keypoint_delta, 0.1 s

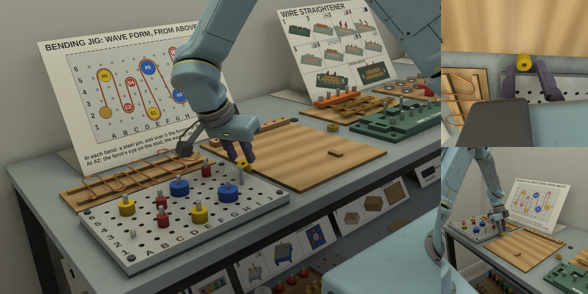R 6 329 791, 30 93 21, 77 -10 -63, 33. Camera 368, -2 37 93, 100 6 0

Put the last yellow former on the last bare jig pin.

R504514501500500500500500500
